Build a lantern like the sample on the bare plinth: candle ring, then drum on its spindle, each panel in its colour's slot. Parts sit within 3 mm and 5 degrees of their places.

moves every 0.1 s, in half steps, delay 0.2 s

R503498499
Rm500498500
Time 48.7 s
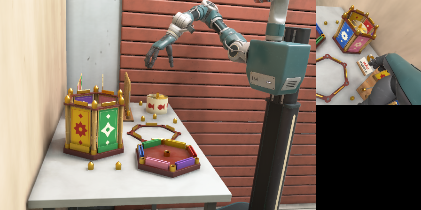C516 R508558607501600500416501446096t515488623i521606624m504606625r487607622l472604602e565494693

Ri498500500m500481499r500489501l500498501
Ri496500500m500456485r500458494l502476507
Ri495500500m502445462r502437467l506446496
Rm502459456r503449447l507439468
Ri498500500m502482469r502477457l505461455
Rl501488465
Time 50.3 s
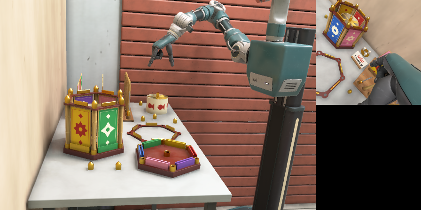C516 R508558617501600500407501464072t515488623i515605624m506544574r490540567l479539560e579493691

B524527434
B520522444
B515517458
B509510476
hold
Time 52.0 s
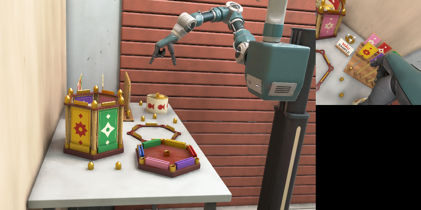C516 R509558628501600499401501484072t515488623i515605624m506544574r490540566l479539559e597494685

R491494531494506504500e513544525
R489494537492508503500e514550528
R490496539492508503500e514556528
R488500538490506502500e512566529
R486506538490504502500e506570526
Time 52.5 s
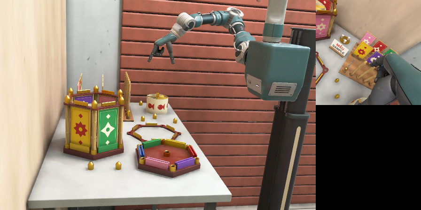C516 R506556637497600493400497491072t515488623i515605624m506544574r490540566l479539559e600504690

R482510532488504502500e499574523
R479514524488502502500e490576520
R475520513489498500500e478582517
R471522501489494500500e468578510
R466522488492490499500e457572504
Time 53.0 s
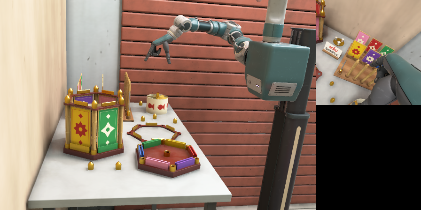C516 R502559644496598483400495493072t515488623i515605624m506544574r490540566l479539559e599524696

R464520476494486500500
R463516465496484498500e439558490
R461510453500482500500
R460504446504480500500e422546478
R460500440506478500500
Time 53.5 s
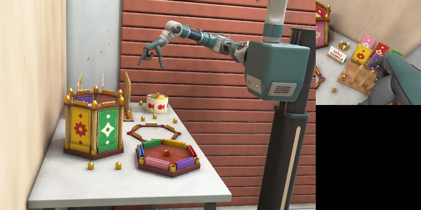C516 R491564638500597477402495481072t515488623i515605624m506544574r490540566l479539559e584541694

R463488439508476501500e430496475
R467488439510478502500e435478473
R470478442514478504500e442472473
R474478443516480504500e440478468
R480480450514484504500e453480474
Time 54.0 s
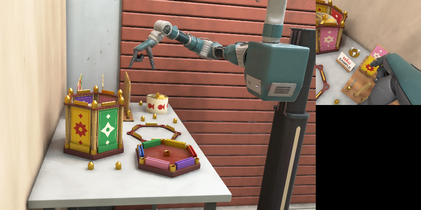C516 R483563625503599484407497463072t515488623i515605624m506544574r490540566l479539559e565542687

R483478458514486504500
R486478466513488505500
R490482472511490505500
R493484480507492503500
R497490486506496500500
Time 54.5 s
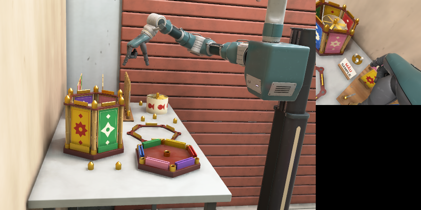C516 R477558614501600497413499451072t515488623i515605624m506544574r490540566l479539559e555538680

R500494494504498502500
hold
hold
R503498497
hold
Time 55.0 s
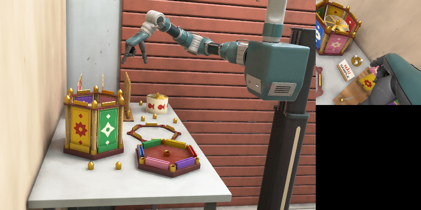C516 R476556612500600500414500448072t515488623i515605624m506544574r490540566l479539559e553538678

hold
hold
R504498495
hold
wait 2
R490478492t500503501i500498501
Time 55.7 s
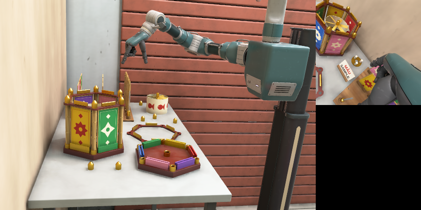C516 R477556612500600500414500448072t515488623i515605624m506544574r490540566l479539559e553538678

R474464480501500503500t500508501i500492501
R448470463t500511501i500488501e460466461
R428494450502500505500t500512500i500489500e450468449
R418522446t500512500i500493499
R423550446503500508500t500512500i500492499
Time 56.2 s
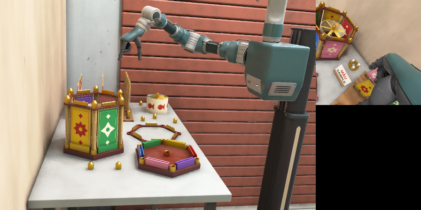C516 R464552604498600501415499448051t515501624i516591626m506544574r490540566l479539559e545532671

R431572452503502508500t500514500i500488500
R438584457503502508500t500513500i500488500
R445592462501500507500t500511500i500488500
R447596467502500510500t500506499m500500499r500500499
R449598472502500510500t500498500i500499500m500500501e478542460
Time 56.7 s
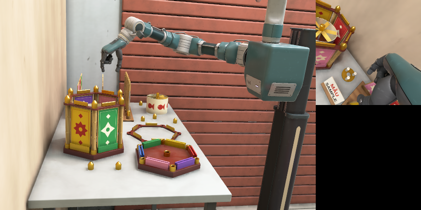C516 R447572593493600503415496448025t515519624i516575625m506544574r490540566l479539559e534539657

R449600476503500508500t500501500i500498500m500500501e482538460
R449602483501500507500t501508499i501489498m500500499r500500499l500501499
R449604487503502508500t500501500i500498500m501500500r500500501l500501500
R453604493503502508500t500506499i500495499m500500499r500500501
R460606496501500507500t499497501i499505501m500500501
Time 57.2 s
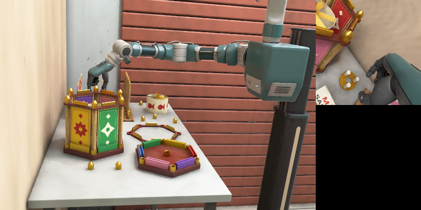C516 R435594588488599505415492448016t516524624i516568624m506543573r490540565l478539559e529549646

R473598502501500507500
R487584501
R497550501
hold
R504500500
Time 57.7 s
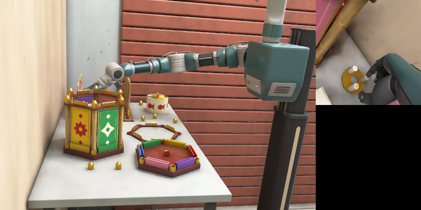C516 R428616588484599506415490448021t515521625i515572625m506543574r490540566l478540559e528559637

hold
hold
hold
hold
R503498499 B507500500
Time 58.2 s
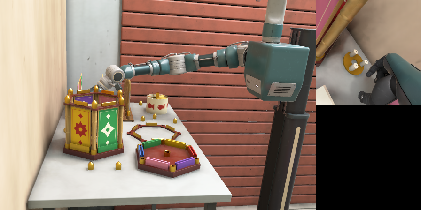C516 R428617588484599506415489448022t515521625i515572625m506543574r490540566l478540559e528560637

B517500500
B526500500
B525500501
B516500501
hold
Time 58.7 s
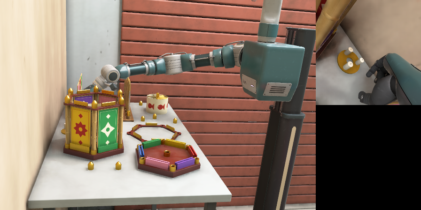C516 R418618586484599506415490448022t515521625i515572625m506543574r490540566l478540559e520560635

hold
hold
hold
hold
hold
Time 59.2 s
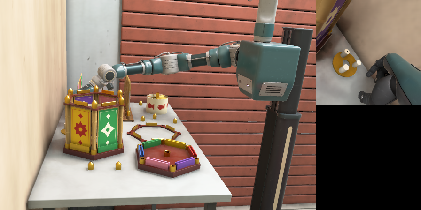C516 R419616587484598506415489448022t515521625i515572625m506543574r490540566l478540559e519560636

hold
hold
hold
R506498485491502496500
R509498473482504490500
R511498468477506488500
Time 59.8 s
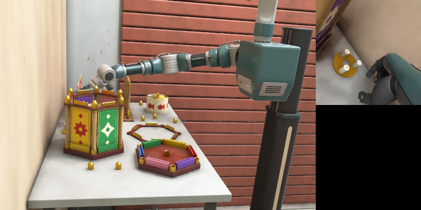C516 R419617585486599502414489450022t515521625i515572625m506543574r490540566l478540559e519560636

R512498471477506488500
R512500471477506488500
R512500471479506489500
R509498480485504494500
hold
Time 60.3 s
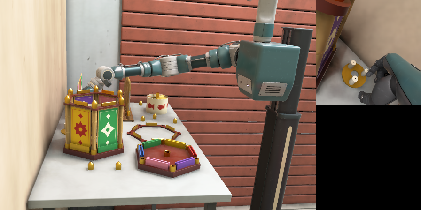C516 R422617577496599484411489456022t515521625i515572625m506543574r490540566l478540559e519563633

R503496497
hold
R503498497
R501498492499496508500
R500498485498494514500
R501500483497492518500
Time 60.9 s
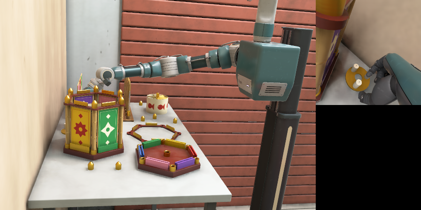C516 R421616575493598482412486455022t515521625i515572625m506543574r490540566l478540559e519563633

R501498483497492518500
R500498489
R502498494
R503498497499500502500
hold
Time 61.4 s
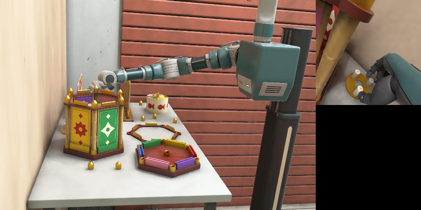C516 R420617573485597479415477452022t515521625i515572625m506543574r490540566l478540559e520566634

hold
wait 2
R503510499t500507500i500495500
R503522499
R503530499i500495500
R503528499t500505500i500495500
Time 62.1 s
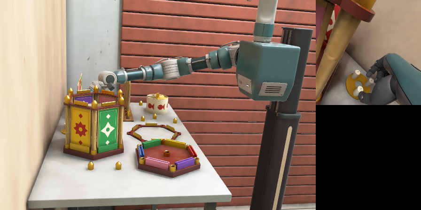C516 R420619573484597479416476452015t515526625i515569626m506543574r490540566l478540559e520567634

R503522497t500505500i500495500
R503514497i500495500
R503506499t500499500i500495500
Ri500495500
Ri500494500
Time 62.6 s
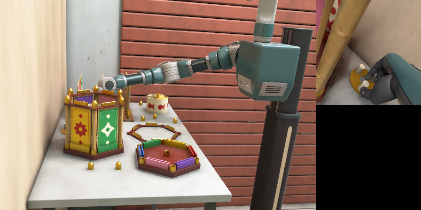C516 R420624573484597479416476452007t515531625i516563626m506543574r490540566l478540559e521570632

Rt500503499i500498499
Rt501510498i501493498m500500499r500500498l501500499
R503496497t501516496i502488495m500500497r500500497l501500497
R503494497t502518494i503484493
R503492497m500500497r500500497
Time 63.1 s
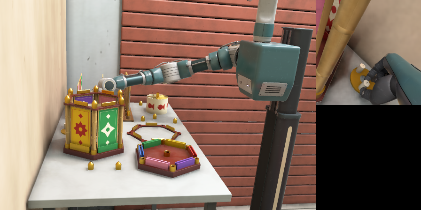C516 R420624573484597479416476452004t515532624i516558625m506544573r490540565l479540558e521570632

R504488500500500500500i503483494m500500497r500500497l500500498
R504480500m500500497l500500498
R504458500500498500500m500500497r500500497l500501498
R507434503500494500500e494470519
R519412512500488500500m500500497r500501497l500501498e499462539
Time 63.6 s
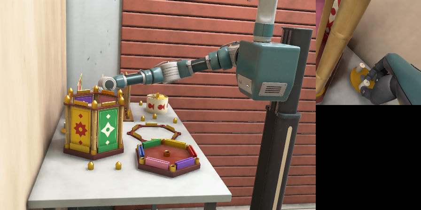C516 R420622573485597479416476452003t515533624i516558625m506544569r490540561l479540555e521568633

R533404525500484500500e507464555
R552408537500480500500e520470571
R566420545500480500500t502517495m500500497r500501498l500501498
R582438548500478500500
R592450545498478499500
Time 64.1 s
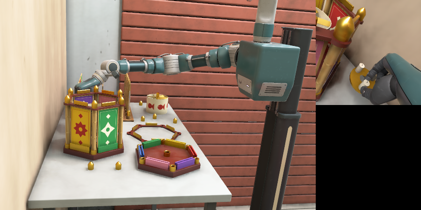C516 R428601579487597478422476442003t515533624i516558625m506544566r490541558l478541553e524559649

R602462536498476499500m500501499r499501499
R607470525501474498500
R610476507501474498500e552488561
R610480492499474497500e544486549
R609484472498474499500
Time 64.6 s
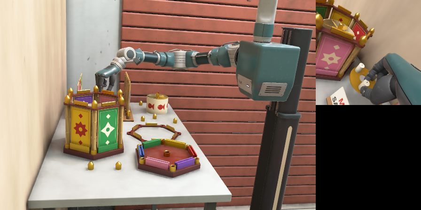C516 R454590589492597476437476426004t515533624i516558625m507545563r490542556l478542551e537557669

R605484457500474500500
R598488442501474498500
R593490433499474497500
R588496424499474497500
R585498421500474500500
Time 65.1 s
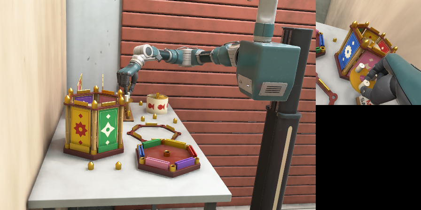C516 R478586580497597475453476415004t515533624i516558625m507545563r490542556l478542551e543556674

R579502416500474500500e474508474
R575506414500474500500
R570510410498474499500
R567516407498476499500
R559524406500478500500
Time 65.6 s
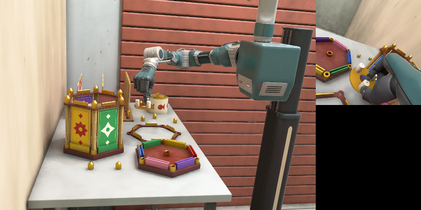C516 R500587558504597474475476406004t515533624i516558625m507545563r490542556l478542551e536559666

R555532406500478500500
R548542407500478500500e463530428
R542552409500480500500e468532426
R534560414500480500500e475536426
R525566424500482500500e484540430
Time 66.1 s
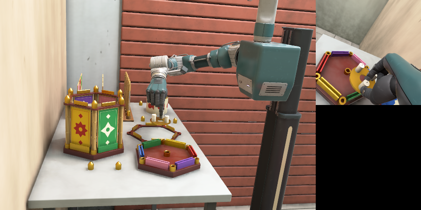C516 R514597534509597476494477403004t515533624i516558625m507545563r490542556l478542551e526566648

R517564444498486499500e494536448
R510554465497492501500
R506532485499496502500
hold
hold
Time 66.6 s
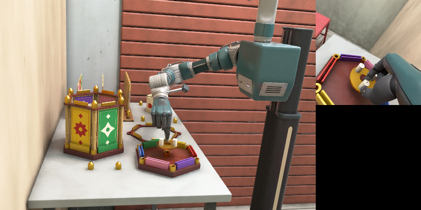C516 R518611522512597477504476403004t515533624i516558625m507545563r490542556l478542551e524574637

R501500498
R502502496
R502506496
R502508496501500503500
R501510498
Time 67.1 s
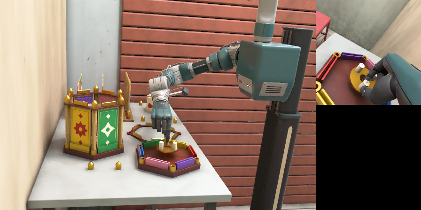C516 R517612521512597477504476403004t515533624i516558625m507545563r490542556l478542551e524575636

R503510499
R503510499
R501510498
R501510498
R503510499
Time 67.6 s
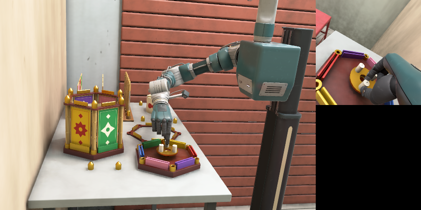C516 R517614521511597477505477403004t515533624i516558625m507545563r490542556l478542551e525576636

R503510499
R503510499
R503510499
R503510499
R503508499
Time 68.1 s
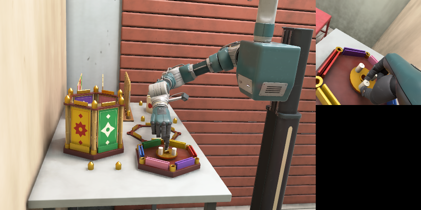C516 R517617521511597477505477403004t515533624i516558625m507545563r490542556l478542551e525577636

R503504499
hold
R501502498
Rt504517494r500501500
Rt503513496i502488495
Rt501504499i501496499r500500499
R503500499t500499500i500501500r500499500
R503498499
Rt499498500i499502500
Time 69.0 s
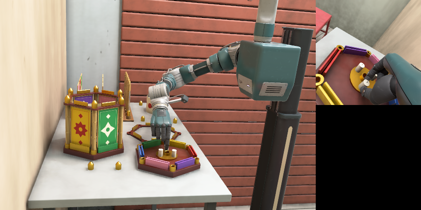C516 R517619521511597477505477403006t515531624i516559626m507545563r490542556l478542551e526578636

R503496499t500498500
R503494499t500494500i499507500m500500502r500500501l500499501
R503482499t500493500i499509500m500501504r500498503
R503468497t500496500m500500505r500499506l501498505
R503458497m500499506r500499504l501499503
R503460497m500499504r500500503l501499506
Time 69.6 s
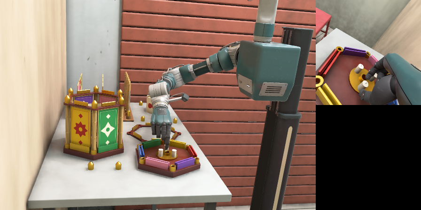C516 R517614521511597477505477403018t515524624i515569626m507545568r490540560l478540554e525576636

R501474498r500500502
Rm500500502r500500502l500499504
R503498499r500500502
Rm500500502r500500502
Rm499500502r500500502
Rr500500502
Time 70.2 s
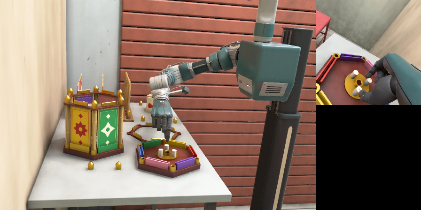C516 R517610521511597477505477403017t515525624i515570626m507544573r490540565l478539560e524574636

R501502498m500500502e500494500
Re502490501
Re504488500
Re507488499
Re507484499
Re507482499
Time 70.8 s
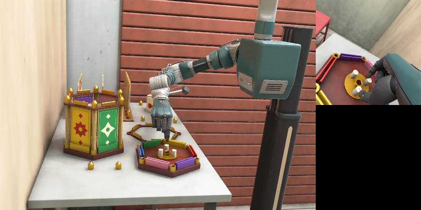C516 R517610521511597477505477403017t515525624i515570626m507544574r490540566l478539560e525571636

Re509480499
Re510478498
Re510476498
R503502499500500500500e510478496
Re510478496
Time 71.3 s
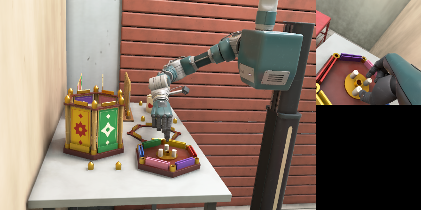C516 R517610521511597477505477403017t515525624i515570626m507544574r490540566l478539560e527566635

Re510476496
Re510476496
Re511476494
R503498499e511476494
Re509474493
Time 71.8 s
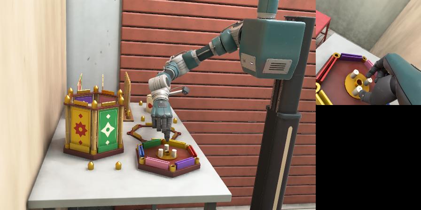C516 R517610521511597477505477403017t515525624i515570626m507544574r490540566l478539560e529560634

Re509474493
Re509478493
Re507484494
Re506488496
R503498499
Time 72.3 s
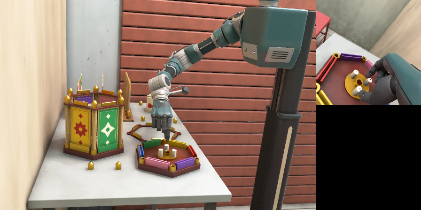C516 R517610521511597477505476403017t515525624i515570626m507544574r490540566l478539560e532554633

Re503494497
hold
hold
hold
hold
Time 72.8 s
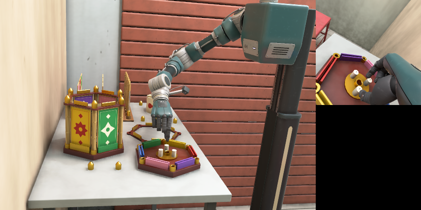C516 R517610521511597477505476403017t515525624i515570626m507544574r490540566l478539560e532553632

R498472506502504501500t500498500i500502500
R495444517503510499500t500497500
R486426538504514500500
R480430559504518500500
R470436576504522500500
R468446586506522500500
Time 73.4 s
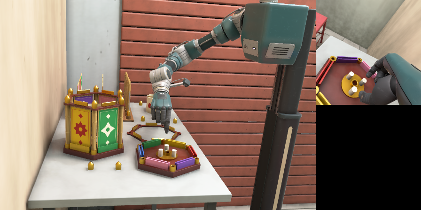C516 R515599527509597478497479402021t515522624i515572626m507544574r490540566l478539560e531546641

R465454589507524499500e518454575
R464460591507524499500e524454573
R463466593507526499500e529458571
R464470596507526499500e535462567
R463472597507528499500e538462564
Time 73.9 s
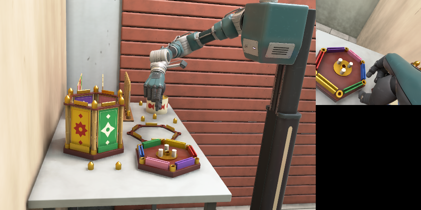C516 R504586552505598482475484405021t515522624i515572626m507544574r490540566l478539560e537535660

R462474595507528499500e537460557
R462474595509528499500
R462472595509526499500
R462472597508526501500
R462474597506528500500
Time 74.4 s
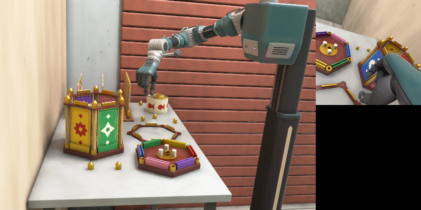C516 R495580575503599487454490412021t515522624i515572626m507544574r490540566l478539560e546526675

R462478597507528499500
R462478597507528499500
R462480597507526499500
R462482597506524500500
R461488598506524500500
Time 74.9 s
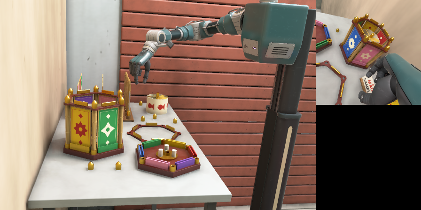C516 R483574603501600493432495427021t515522624i515572626m507544574r490540566l478539560e555518683

R461496598506524500500
R463508593507522499500
R467522584507518499500
R477536560504516500500
R487542536504512502500e500502500
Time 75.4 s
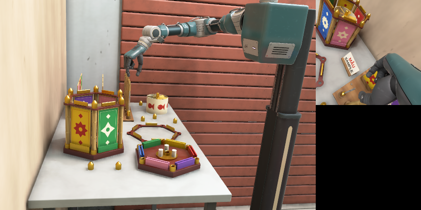C516 R472575627501600498419499441021t515522624i515572626m507544574r490540566l478539560e560515686

R496530516
R498510504502502501500
hold
hold
R502514496t500503500i500495500
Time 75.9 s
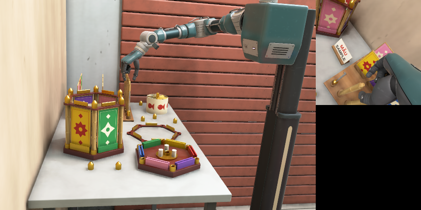C516 R470581633500600499416500446021t515522624i515572626m507544574r490540566l478539560e560516686

R502528496501500503500t500506500i500493500
R502538496i500493500
R502534496t500505500i500493500
R502526496t500504500i501493500
R503518499t500504500i501493500
